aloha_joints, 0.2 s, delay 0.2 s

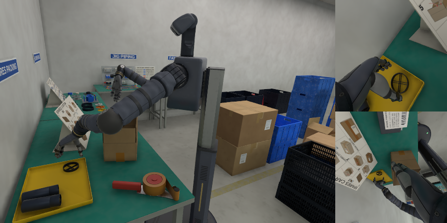R joints 54 21 -18 70 84 -104 146, 622 -112 359, 20 97 -10, -41 -1 -91, 30, tips 56 104 74, 27 144 97, 4 153 102, -18 145 98, -40 121 88. L joints 45 54 -70 93 28 -57 71, 573 330 84, 0 -1 -100, -95 -30 0, 90, tips 15 6 124, 21 -99 126, 4 -99 125, -13 -100 122, -27 -98 106. Torso joints 815. Base. Camera -144 1045 625, 25 -92 -30, -96 -28 5
[0.791, 0.944, -1.226, 1.618, 0.482, -0.987, 1.244, 0.94, 0.015, 0.006, 0.124, 0.021, -0.099, 0.126, 0.004, -0.099, 0.125, -0.013, -0.100, 0.122, -0.027, -0.098, 0.106, 0.942, 0.366, -0.320, 1.228, 1.469, -1.823, 2.540, 0.31, 0.056, 0.104, 0.074, 0.027, 0.144, 0.097, 0.004, 0.153, 0.102, -0.018, 0.145, 0.098, -0.040, 0.121, 0.088, 0.815, 0.000, 0.000, 0.000]

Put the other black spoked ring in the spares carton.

[0.780, 0.932, -1.229, 1.597, 0.464, -0.974, 1.247, 0.98, 0.015, 0.008, 0.124, 0.021, -0.102, 0.126, 0.004, -0.101, 0.125, -0.013, -0.102, 0.122, -0.028, -0.101, 0.104, 0.943, 0.365, -0.321, 1.225, 1.469, -1.823, 2.538, 0.30, 0.056, 0.104, 0.074, 0.028, 0.143, 0.097, 0.004, 0.153, 0.103, -0.018, 0.145, 0.098, -0.040, 0.124, 0.084, 0.815, 0.000, 0.000, 0.000]
